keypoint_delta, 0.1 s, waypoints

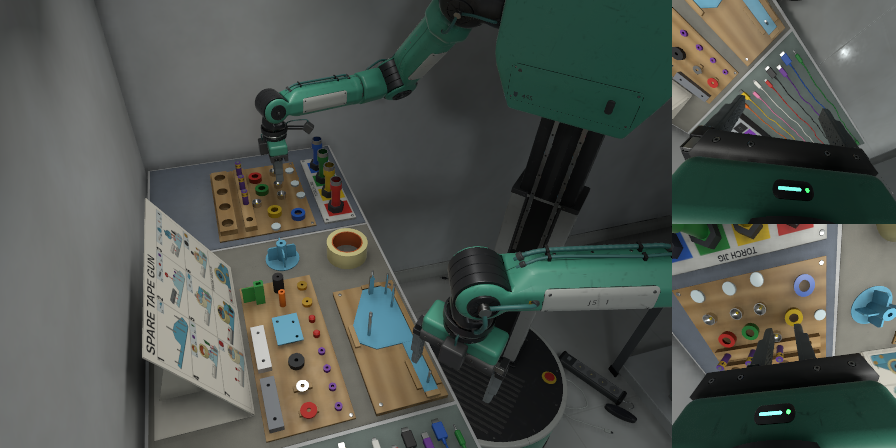R -156 802 1133, 1 100 0, 26 0 -97, 30. L 186 675 423, 0 100 0, 82 0 -57, 110. Base. Camera 929, 1 66 75, 100 -1 0

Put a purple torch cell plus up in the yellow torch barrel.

R451514499499500501499501501 L500500500 B500500501
